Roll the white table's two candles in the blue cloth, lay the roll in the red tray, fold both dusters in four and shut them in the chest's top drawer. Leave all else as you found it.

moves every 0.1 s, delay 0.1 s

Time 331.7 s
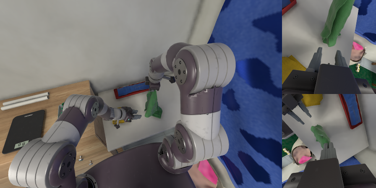C552 R515635362496597524497476597002e529539294 L494681349571560537553489416039e450584299 E480552

L490491519513497498500e494501503
L493494512508498499500e496501501
L496497505504498500500e498499500
Le500499500
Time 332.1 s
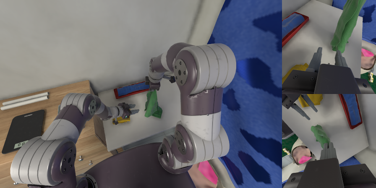C552 R515634362496597524497476597002e529539293 L491678355570553547556500417039e448584300 E480552

hold
L500500499
hold
L502503499500502500500
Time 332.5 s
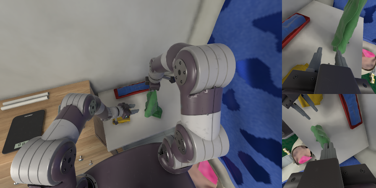C552 R515635362496597524497476597002e529539293 L491678355570553547556500417039e448584300 E480552

L505507500500504501500
L507510501500505502500
L509512501499505502500
L510513501499506502497
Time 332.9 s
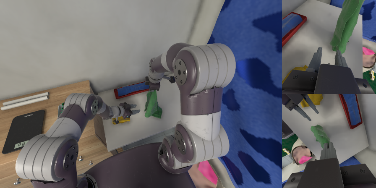C552 R515635362496597524497476597002e529539293 L493681355572555543551500414039e448586301 E480552

L510513501499506502500
L510513501499506502497
L510513501499506501500
L509512501500506501500
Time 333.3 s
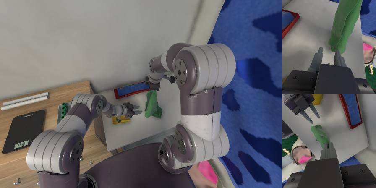C552 R515635362496597524497476597002e529539293 L498687356574557534542500409034e451592305 E480552

L508511501500505502500
L505508500500504502500
L502504499
L500501499500500500500
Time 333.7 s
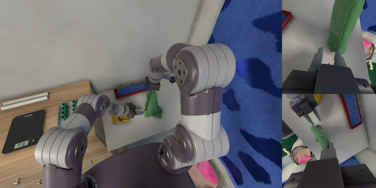C552 R515635362496597524497476597002e529539293 L500690357575559530537501407034e452595307 E480552

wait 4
L500500499
hold
L500500499
hold
hold
L505504498
L511507498
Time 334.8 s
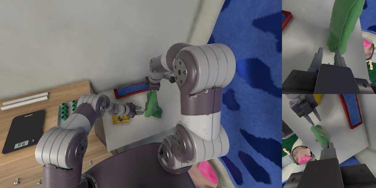C552 R515635362496597524497476597002e529539293 L501690357575559530537500407034e453596307 E480552

L512507499
L510505501
L509503503
L509504503
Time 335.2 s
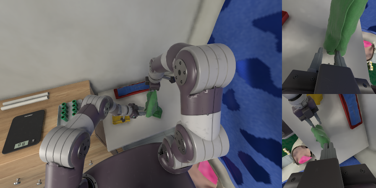C552 R515635362496597524497476597002e528539293 L506692357575559530537500407034e456598307 E480552

L509504503
L508503502500500500497
L505502501500500500508
hold
